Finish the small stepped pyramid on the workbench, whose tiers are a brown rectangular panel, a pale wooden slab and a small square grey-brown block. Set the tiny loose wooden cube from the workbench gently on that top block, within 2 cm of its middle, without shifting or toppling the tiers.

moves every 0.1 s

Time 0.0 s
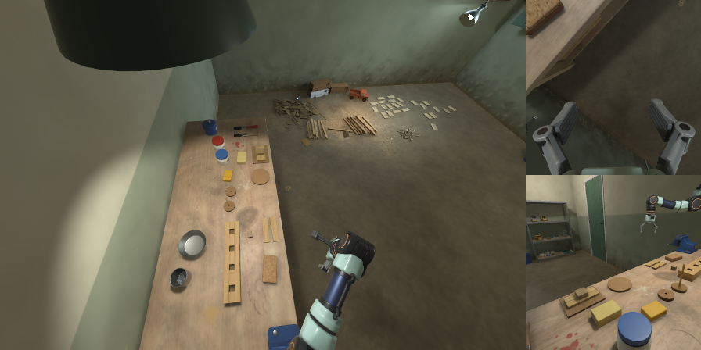C557 R566689279499600508557494582096e524640211

hold
R495501501501501501500
R487502503501503503500
R475503506503506505500
R464504509505509507500
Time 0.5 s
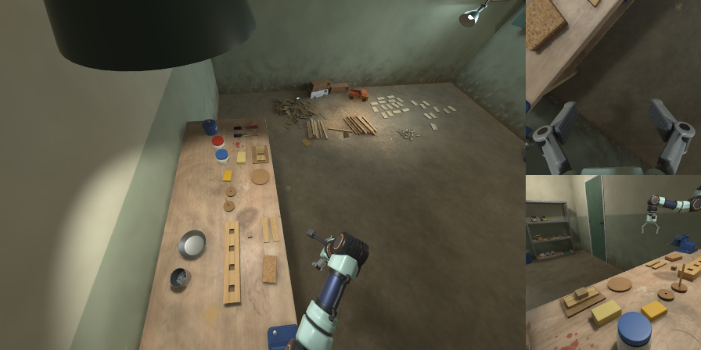C557 R558690280494599511562495578096e522640210

R454505510507511509500
R446505512508513511500
R443504512509514511500
R442503512510515511485
R443503511510514510500
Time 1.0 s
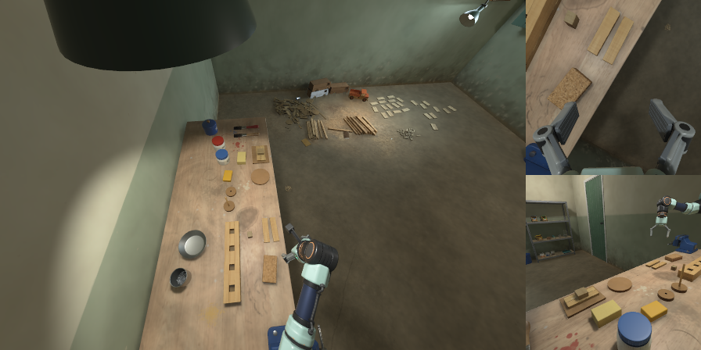C557 R530692287482594529580497560094e513644201

R443503511511514510471
R443504512512514509500
R443506512512514509473
R444509514512513508500
R446515514510511506500
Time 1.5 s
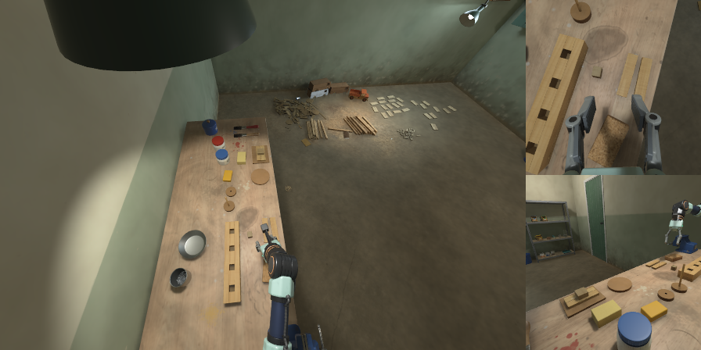C557 R501696293480584550592499538052e506646188

R454521514507507504500
R465526515
R478525513
R488520510
R496513505
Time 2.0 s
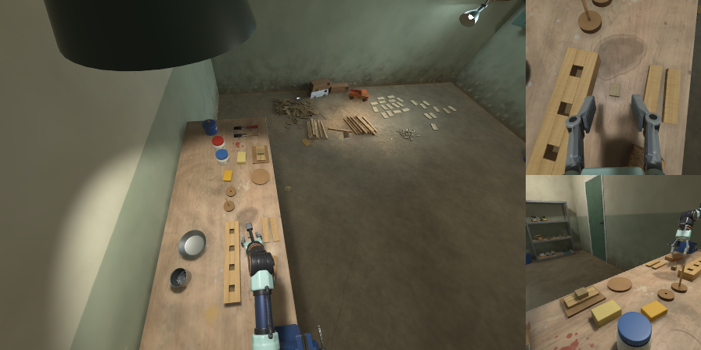C557 R487707300480581555594500534052e505645192

hold
R500501501
hold
hold
hold
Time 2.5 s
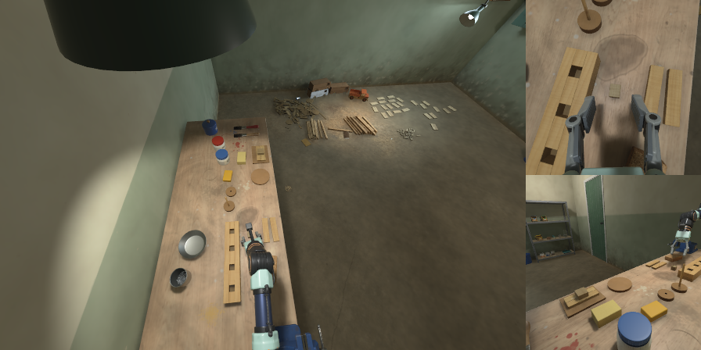C557 R487708300480581555594500535052e505645193

R500504502
R499510505500501500500
R498516509500502500500
R498520511500502500492
R498523511500502500500
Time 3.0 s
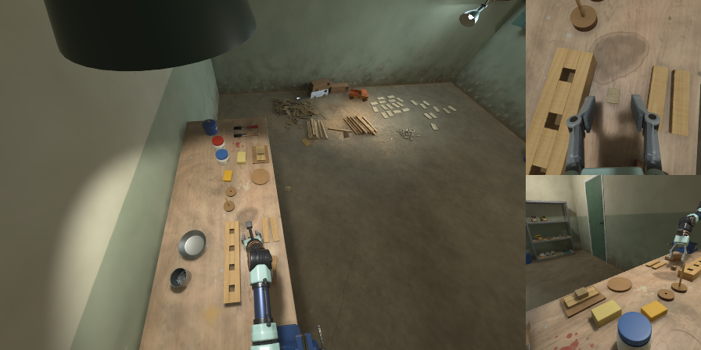C557 R487715304481581555595500532047e504645198

R498523509
R498519506
R499514504
R500511502
R500509502
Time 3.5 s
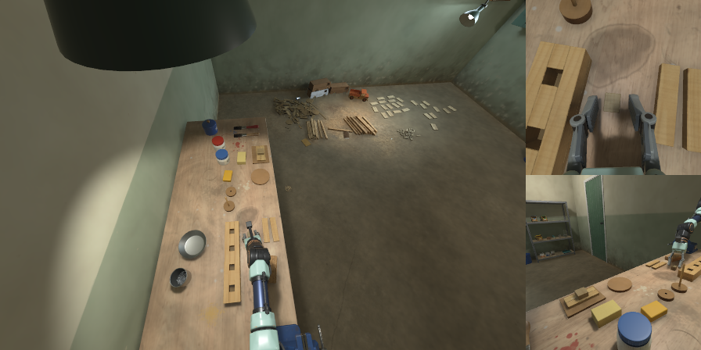C557 R486724307481581556595500532044e504643206

R500505501
hold
R500500500
R500500500500500499460
R500500500500500499460
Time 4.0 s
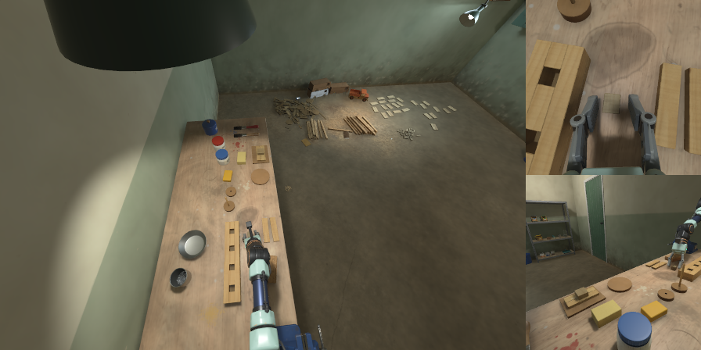C557 R486725307482581556595500532041e503643207

R500500500500500500460
R500500500500500501464
hold
hold
hold
hold
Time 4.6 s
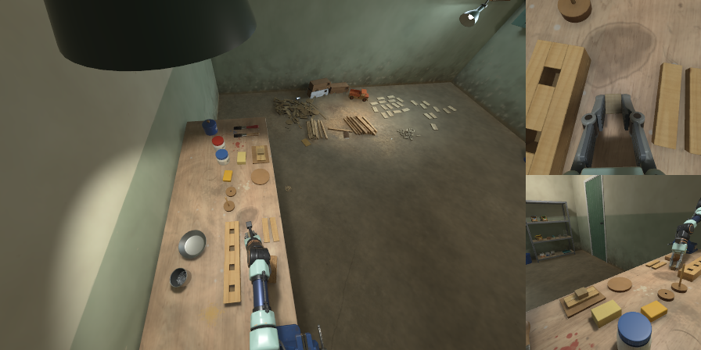C557 R486725307481581556595500532022e503643207

R500494500
R500486500
R500477500
R500471500
R500468501
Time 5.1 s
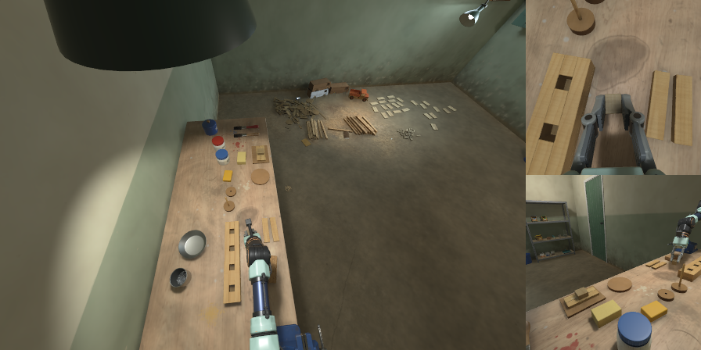C557 R486714307481581556595500532022e504644202

R500469500
R500475501
R500483500
R500491501
hold
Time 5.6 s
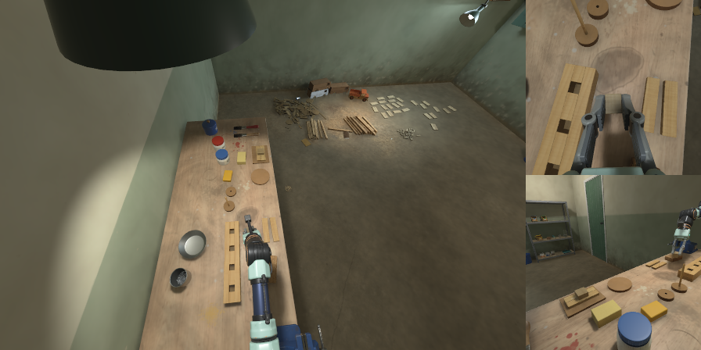C557 R486705307481581556595500532022e504644199

hold
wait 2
R500500500500501499500 B501498502
B504493505
R500500500 B507488508
B510483512
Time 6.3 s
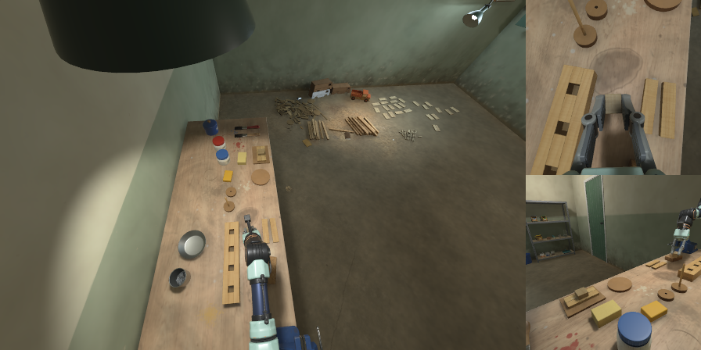C557 R486705307483581556595499531022e504644200

B512478515
B515473519
B518468522
B521465525
R500500500 B523461528
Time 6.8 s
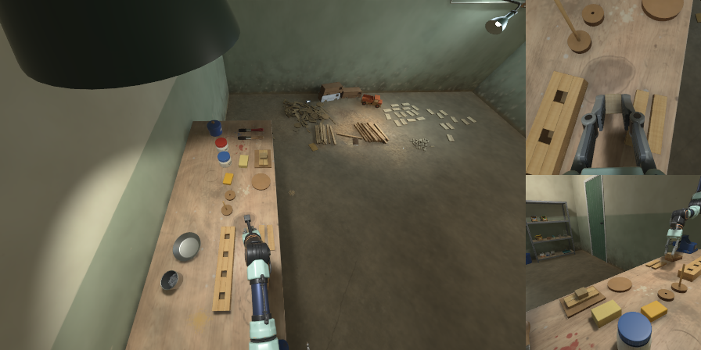C557 R486705307483581556595499531022e504644200

B525457531
B528452533
R500500500500499501500 B530449536
B532446538
R500500500 B534444540
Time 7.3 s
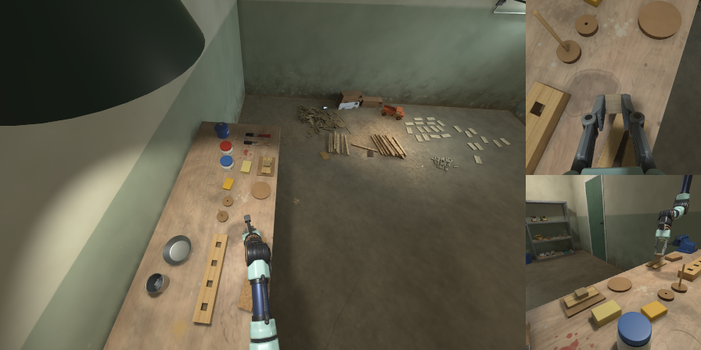C557 R486705307482581556595500531022e507644201

B536441542
B537439544
R501500500500500500500 B537438544
R500500500 B538437545
B539436546
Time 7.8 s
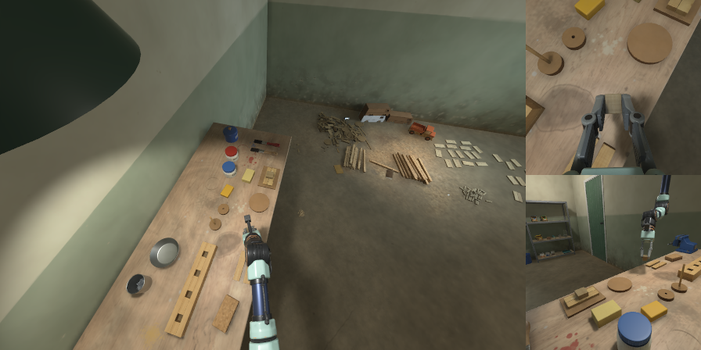C557 R486705307482581556595500531022e504644199

B540435547
B540435546
B541433548
B539435546
B539436546
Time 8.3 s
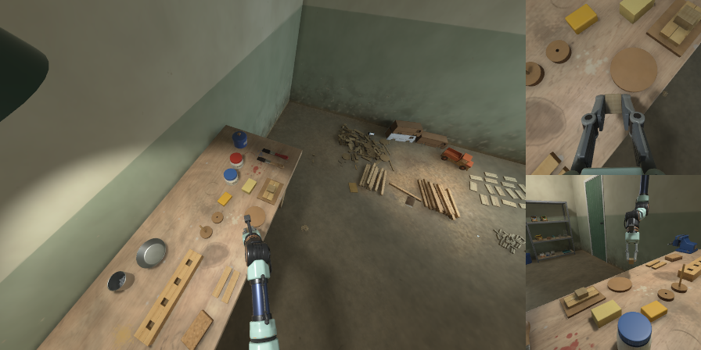C557 R486705307482581556595500531022e504644199

B537439544
B537439544
B535442542
B534444540
B533445539
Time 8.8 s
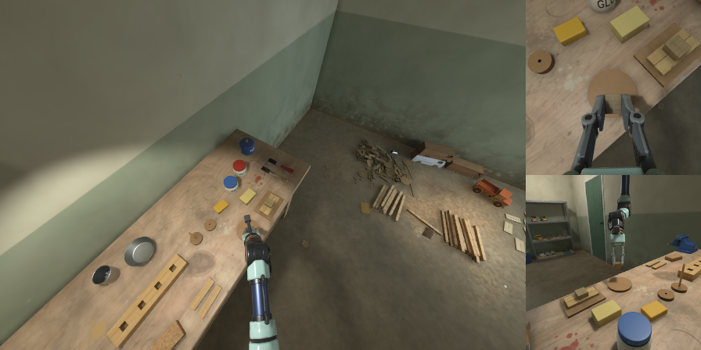C557 R486705307482581556595500531022e507644201

B530448536
B528452534
B526456532
B524460529
B522463526
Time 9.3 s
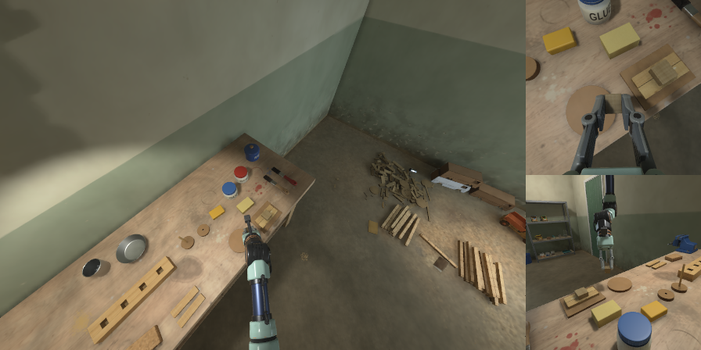C557 R486705307482581556595500531022e504644199

B519467522
B516472520
B513477516
B510482513
B507487510
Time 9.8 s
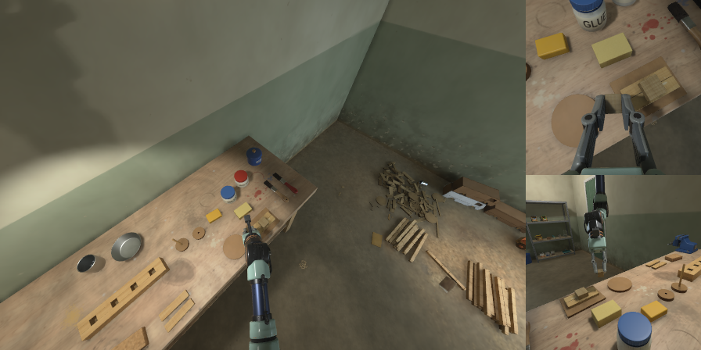C557 R486705307482581556595500531022e505644200

B505492506
hold
hold
hold
hold
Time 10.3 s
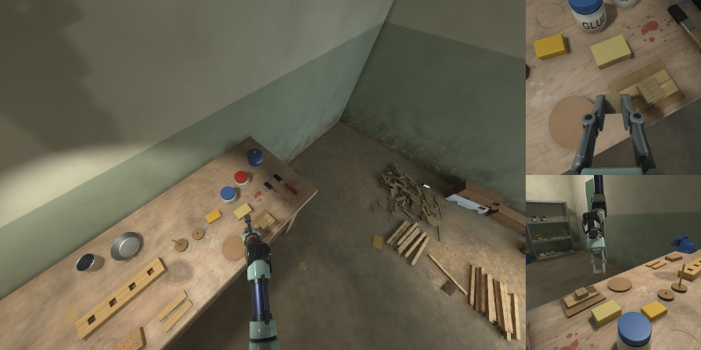C557 R486705307482581556595500531022e504644199

hold
R504501503
R510501507
R516502512
R519503514
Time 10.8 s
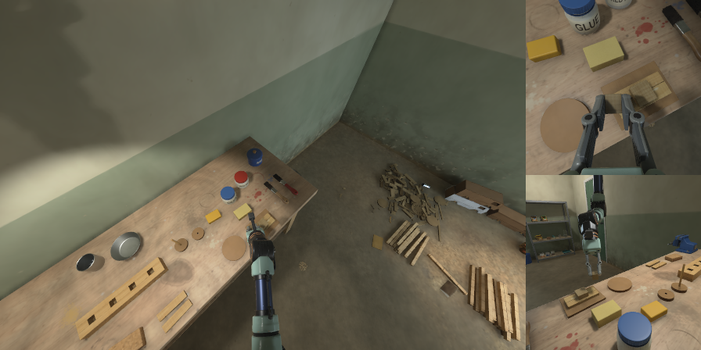C557 R491706310481581556595500531022e505644202

R524504517
R526506518
R524509517
R519513513
R511514507
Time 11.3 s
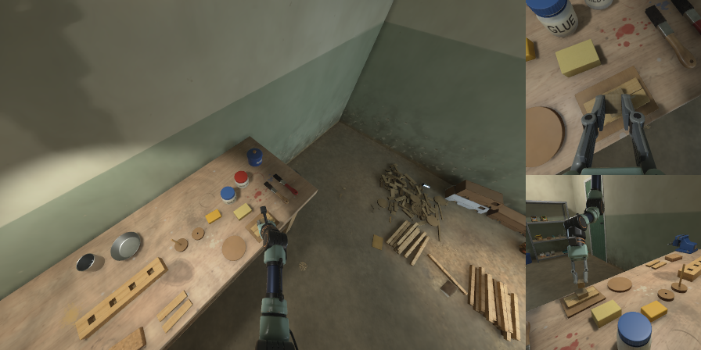C557 R501709318481581556595500532022e508641212

R506514503
R501510501
R500507500
R500504500
R500502500
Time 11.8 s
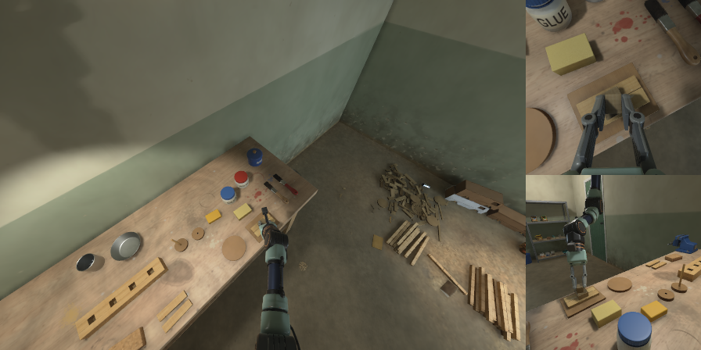C557 R503715319482581556595500531022e508640215

R500501500
hold
hold
R500501500500500500525
hold
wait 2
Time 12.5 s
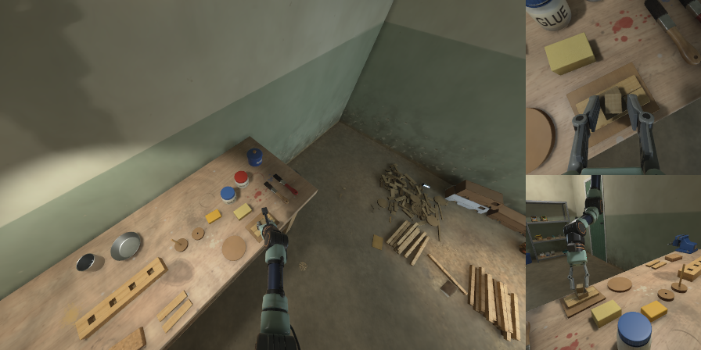C557 R503715319482581556595500531046e508640215

hold
hold
R500496499
R500489498
R501480496500500500540
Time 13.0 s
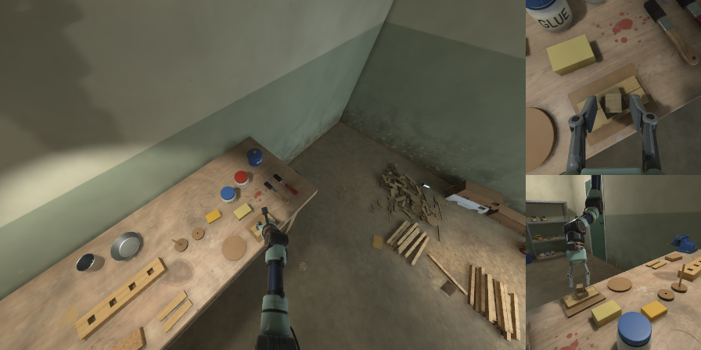C557 R503714319482581556595500531047e508640214

R503471493500500500540
R504463489500500500540
R504458487500500500538
R504458487
R505460487
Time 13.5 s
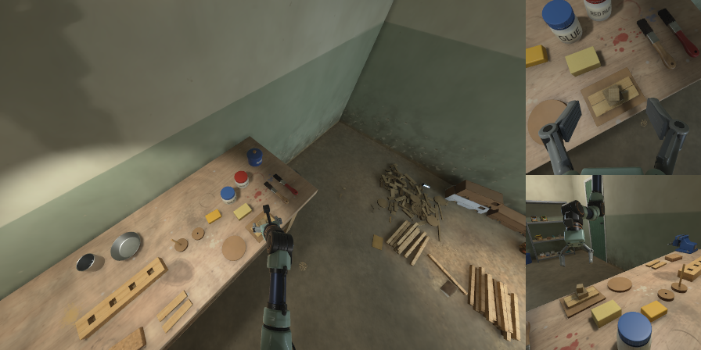C557 R504696314482581556595499531090e508643204

R504469489
R502479492
R501487496
R501495498
hold
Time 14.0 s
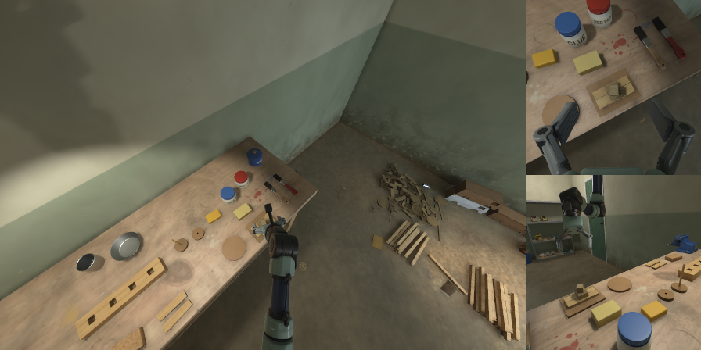C557 R506683309482581556595500531096e508644201

hold
hold
hold
hold
hold
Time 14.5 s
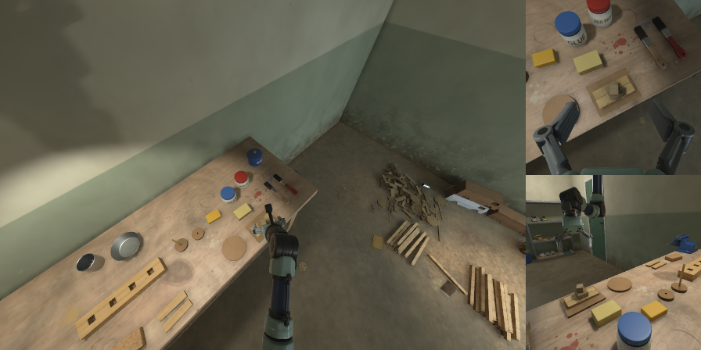C557 R506683309482581556595500531096e508644201

hold
hold
hold
hold
hold
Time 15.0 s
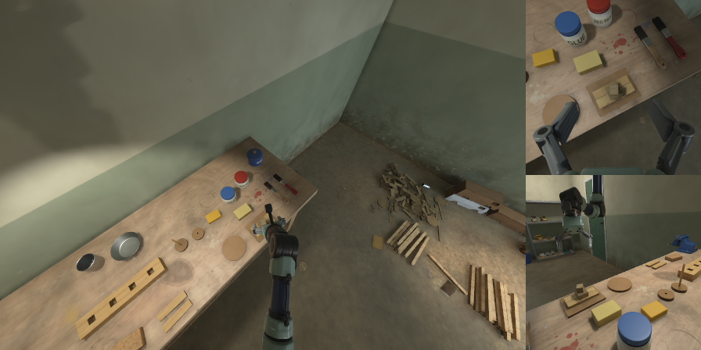C557 R506683309482581556595500531096e508644201

done
